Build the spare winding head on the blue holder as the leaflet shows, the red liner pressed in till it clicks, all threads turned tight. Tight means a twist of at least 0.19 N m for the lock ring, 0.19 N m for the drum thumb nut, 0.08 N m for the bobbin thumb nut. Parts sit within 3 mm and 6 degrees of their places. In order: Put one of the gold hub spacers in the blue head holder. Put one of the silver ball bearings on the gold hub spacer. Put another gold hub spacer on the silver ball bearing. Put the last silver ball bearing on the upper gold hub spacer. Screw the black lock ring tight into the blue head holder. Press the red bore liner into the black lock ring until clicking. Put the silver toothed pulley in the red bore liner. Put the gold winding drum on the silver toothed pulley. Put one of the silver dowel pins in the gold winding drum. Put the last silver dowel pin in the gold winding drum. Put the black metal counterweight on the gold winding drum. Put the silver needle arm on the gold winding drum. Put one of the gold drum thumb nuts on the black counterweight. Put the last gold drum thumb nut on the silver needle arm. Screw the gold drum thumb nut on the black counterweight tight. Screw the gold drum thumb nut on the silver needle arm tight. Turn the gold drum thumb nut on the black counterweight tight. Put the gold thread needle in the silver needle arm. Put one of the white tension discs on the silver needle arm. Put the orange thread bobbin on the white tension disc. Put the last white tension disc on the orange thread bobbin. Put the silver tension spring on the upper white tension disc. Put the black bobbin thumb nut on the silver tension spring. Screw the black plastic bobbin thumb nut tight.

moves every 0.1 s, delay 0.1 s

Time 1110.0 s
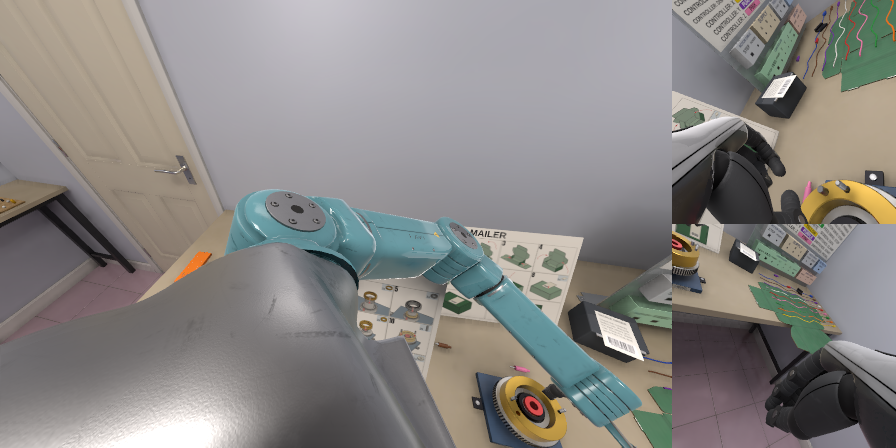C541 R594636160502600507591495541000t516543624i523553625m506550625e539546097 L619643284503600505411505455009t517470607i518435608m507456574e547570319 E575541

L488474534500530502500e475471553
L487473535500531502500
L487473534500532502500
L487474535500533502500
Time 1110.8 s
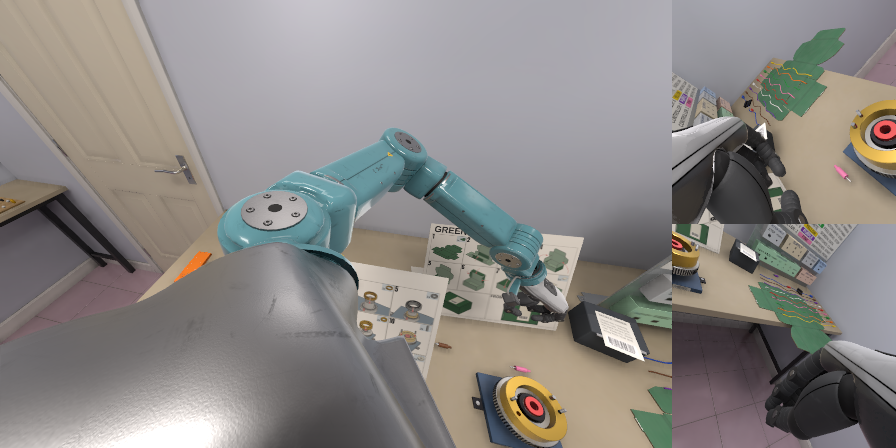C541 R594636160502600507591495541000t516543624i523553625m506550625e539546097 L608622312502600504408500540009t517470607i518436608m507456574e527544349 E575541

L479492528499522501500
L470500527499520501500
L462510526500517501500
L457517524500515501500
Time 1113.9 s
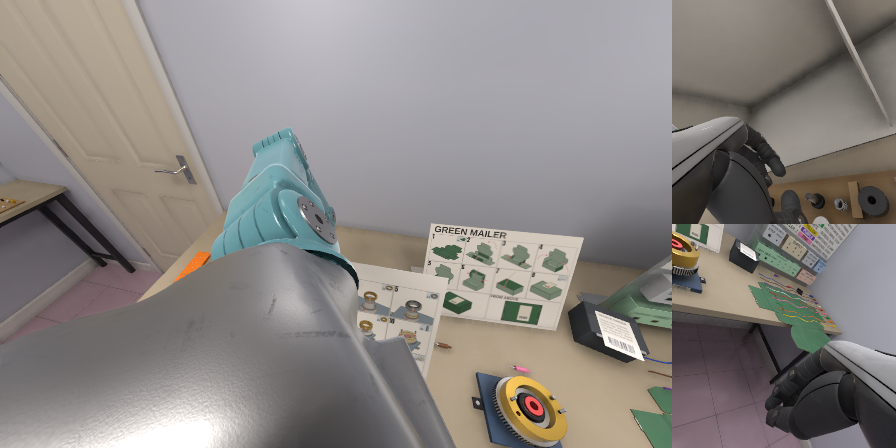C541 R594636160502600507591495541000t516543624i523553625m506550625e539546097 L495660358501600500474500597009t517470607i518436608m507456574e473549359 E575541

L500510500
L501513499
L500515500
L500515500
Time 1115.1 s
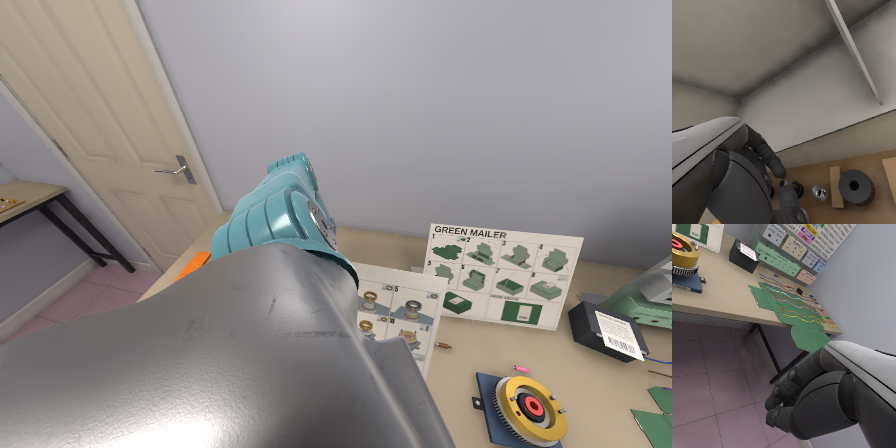C541 R594636160502600507591495541000t516543624i523553625m506550625e539546097 L495672358500600499474500597005t517468606i518439607m506457573e478560357 E575541

L500500500t500496501i500504501
Lt500496501i500504501
Li500505500
Li501505500
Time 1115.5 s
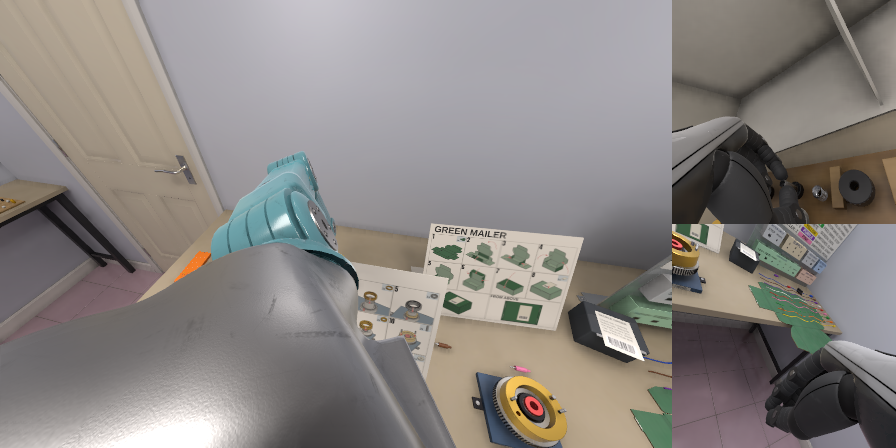C541 R594636160502600507591495541000t516543624i523553625m506550625e539546097 L495672358500600500474500597000t517464607i518442608m506457574e478560357 E575541

Lt500503499i500501499
Lt501500498i501502498m500500499
Lt501498498i501502498m500500497
Li500503498
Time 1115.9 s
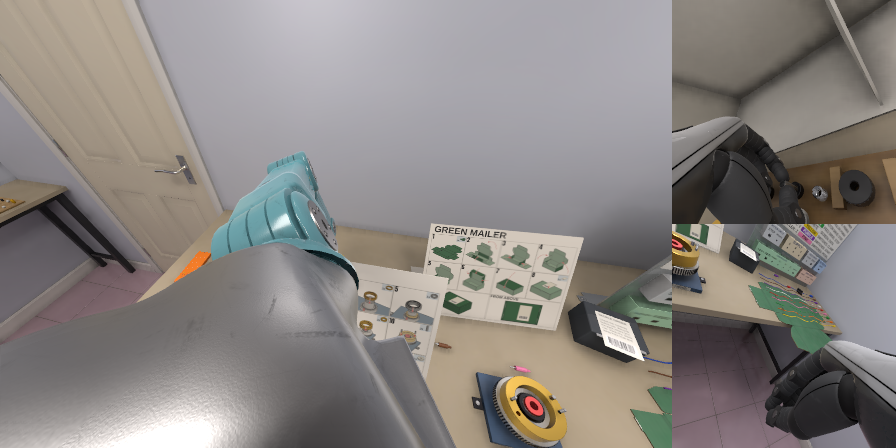C541 R594636160502600507591495541000t516543624i523553625m506550625e539546097 L495672358500600499474500597000t518465606i519444607m506457574e478560357 E575541

Li500503499m500500497
Lm500500497
Lm500500497
Lt500497499m500500497
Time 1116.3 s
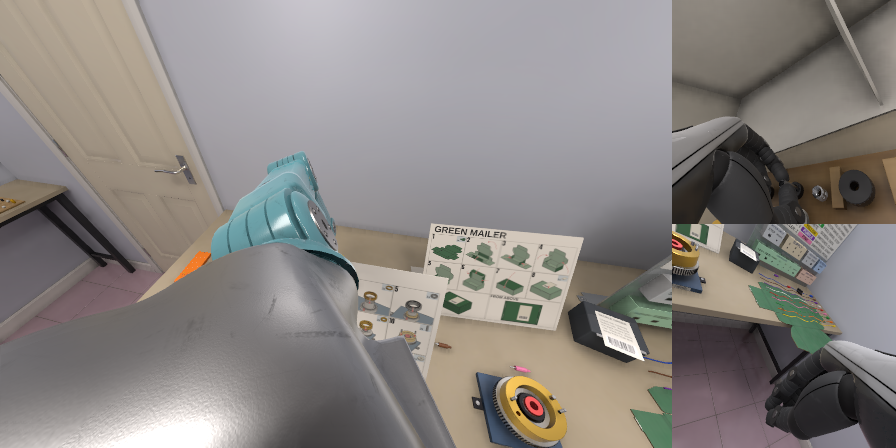C541 R594636160502600507591495541000t516543624i523553625m506550625e539546097 L495672358500600499474500597000t518464606i519445607m506457570e478560357 E575541

Li501503499m500500497
L500499500m500500497
L500496500e494497500
L501491500
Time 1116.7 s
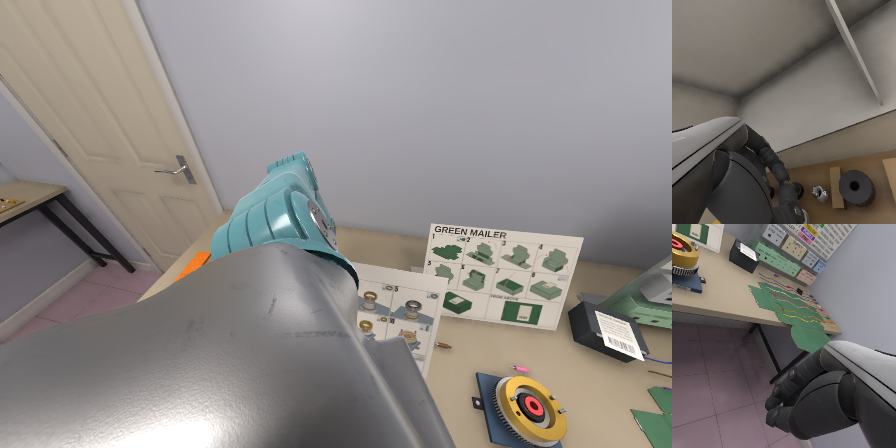C541 R594636160502600507591495541000t516543624i523553625m506550625e539546097 L495671358500600499475500597000t518464606i519445607m506457566e477560357 E575541

L501486500m500499499
L508483499500498500500
L516481498500497500500
L526481497500495500500
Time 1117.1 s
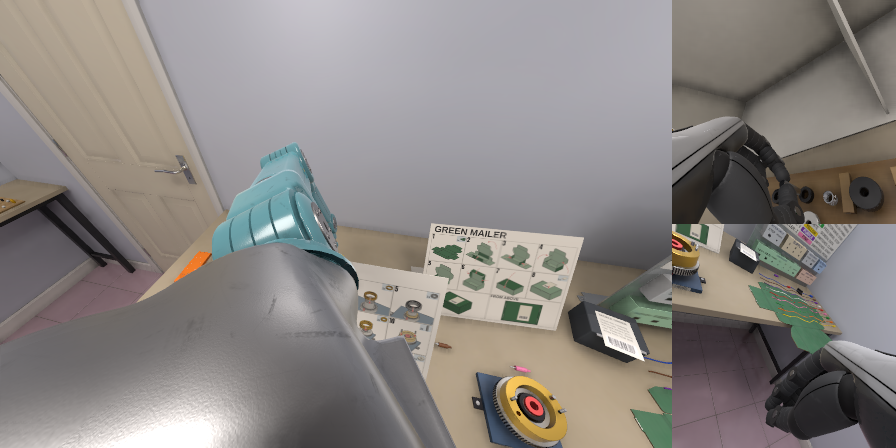C541 R594636160502600507591495541000t516543624i523553625m506550625e539546097 L497665358500600500473500596000t518464606i519445607m506456565e475554358 E575541

L535482495500493500500
L543484494500491500500
L546485494499490500500
L547485494499490499500
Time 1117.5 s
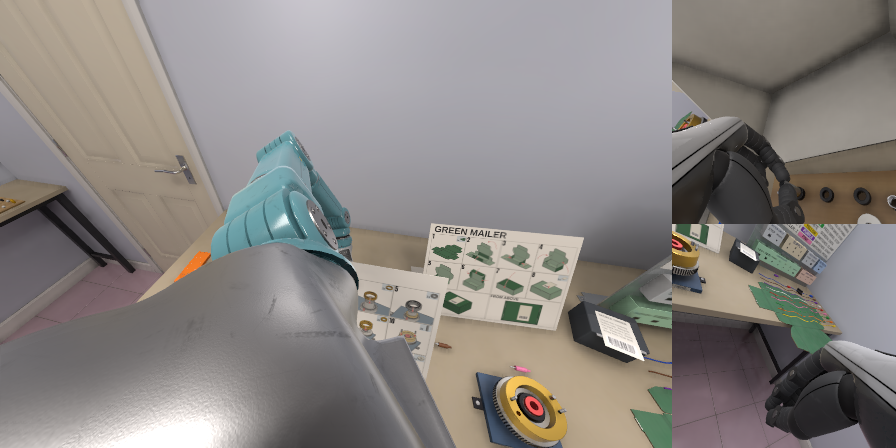C541 R594636160502600507591495541000t516543624i523553625m506550625e539546097 L512658356499600500463500593000t518464606i519445607m506456565e476551359 E575541

L547484493500491499500
L547484493500491500500
L548485494500490500500
L548485494500490500500
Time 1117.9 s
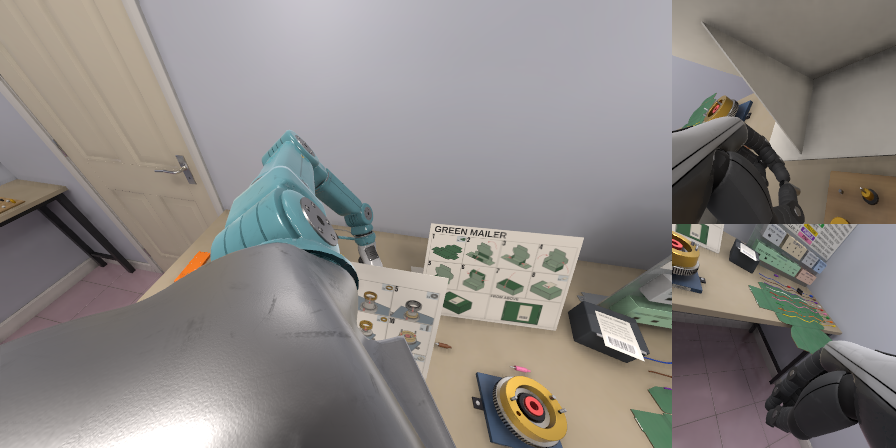C541 R594636160502600507591495541000t516543624i523553625m506550625e539546097 L532651353500600500450500587000t518464606i519445607m506456565e479552359 E575541

L547485493500490500500
L547485493500490499500
L547485493500491499500
L547485494500491500500
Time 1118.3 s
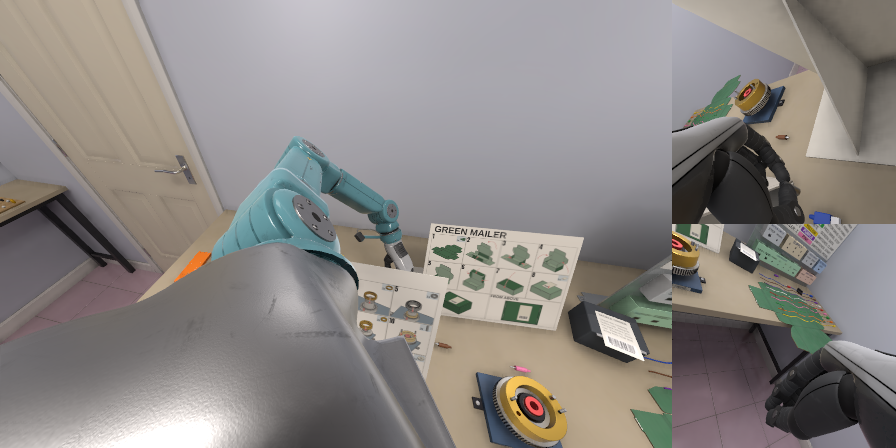C541 R594636160502600507591495541000t516543624i523553625m506550625e539546097 L552645350500600500439500579000t518464606i519445607m506456565e486555359 E575541

L547485494500490500500
L547485494500490500500e526503498
L547484493500490499500
L547484494500491499500
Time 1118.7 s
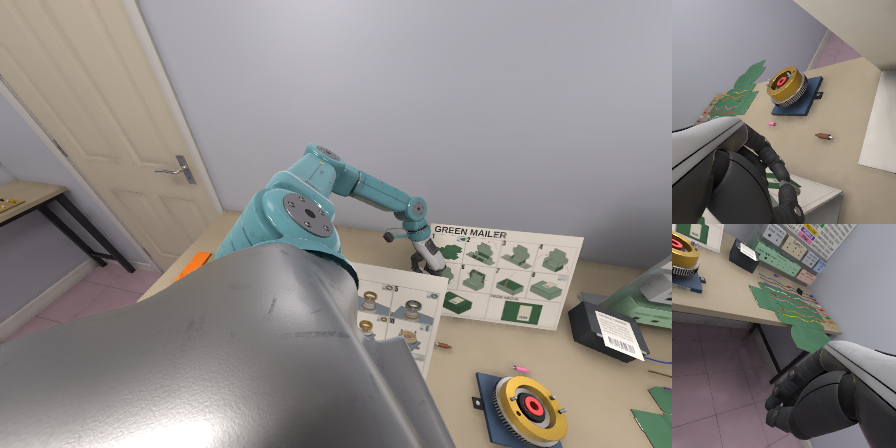C541 R594636160502600507591495541000t516543624i523553625m506550625e539546097 L572639347500600499428500570000t518464606i519445607m506456565e497557358 E575541

L547485493500491500500
L547485493500490500500
L547485493501490500500
L545484492501490500500
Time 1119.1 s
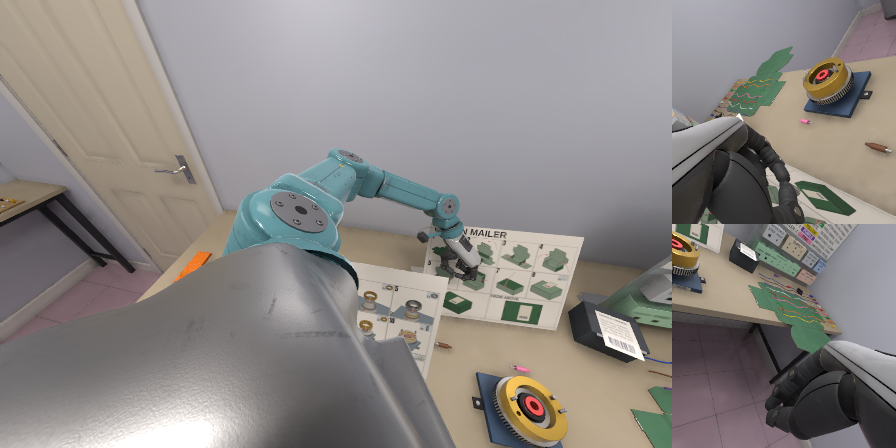C541 R594635160502600507591495541000t516543624i523553625m506550625e539546097 L592632344500600499419500559000t518464606i519445607m506456565e510558354 E575541

L542484489500488499500e530493490
L536484483500484499500e524487493
L529483475501480500500e516484496
L520483468501478500500e512485498
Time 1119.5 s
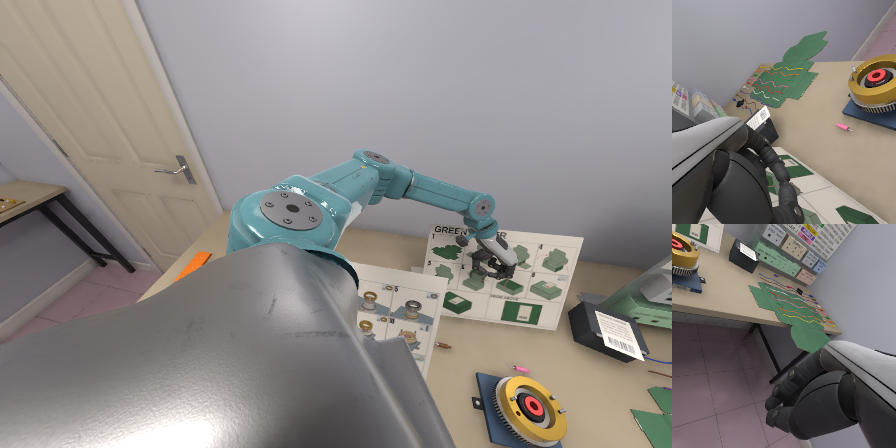C541 R594636160502600507591495541000t516543624i523553625m506550625e539546097 L608626338500600499409500542000t518464606i519445607m506456565e521554351 E575541

L512484466500477500500e508491498
L508485464499476500500e507501496
L508484461500474500500e511507492
L509483458500471499500
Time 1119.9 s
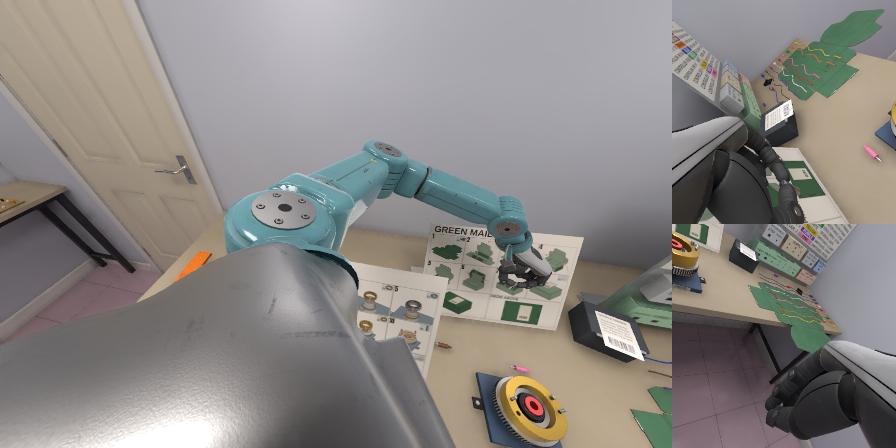C541 R594636160502600507591495541000t516543624i523553625m506550625e539546097 L613619323499600500400499510000t518464606i519445607m506456565e524553349 E575541

L507488457500472499500
L503496459500474499500
L497508462500479499500
L492518464500483500500
